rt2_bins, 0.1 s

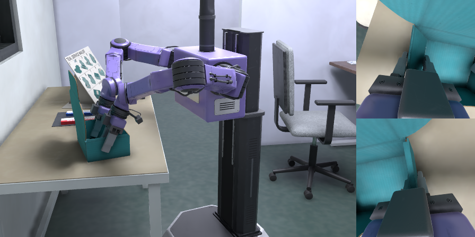R 501 -125 23, 43 -1 -90, 0 -100 1, 13. L 503 95 47, 45 -3 -89, -2 -100 3, 43. Base. Camera 758 1451 585, -35 -88 -31, -93 38 -2

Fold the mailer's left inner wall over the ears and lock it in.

0 128 128 128 128 128 128 238 128 130 127 134 127 128 168 128 128 128
